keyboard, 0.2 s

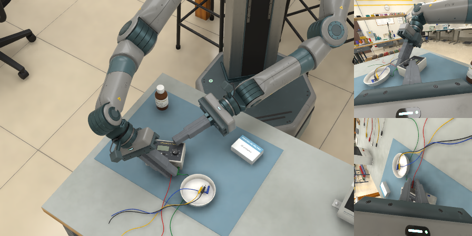R -75 1231 711, 63 75 -20, -75 66 12, 14. L -53 1195 798, -84 16 -52, -52 1 85, 0. Camera 1254, -4 81 59, 100 5 0

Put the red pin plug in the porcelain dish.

-
